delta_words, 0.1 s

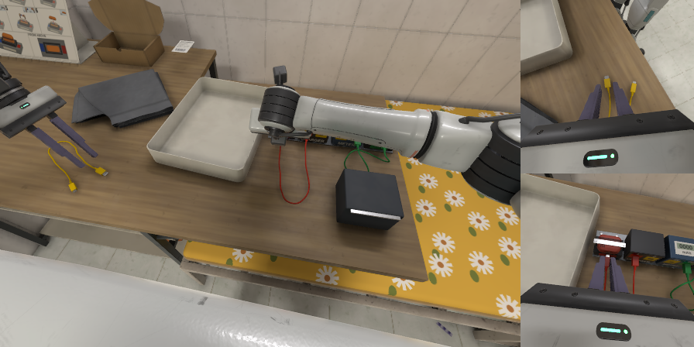R 60 439 449, 11 79 60, 99 -1 -17, 12. L -451 445 366, 45 86 -24, -46 0 -89, 28. Base. Head 11 54. Camera 492, 0 81 58, 100 0 0

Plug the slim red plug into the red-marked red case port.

R right 1 away 5 tipaway 0 close 12 L right 0 B500500500
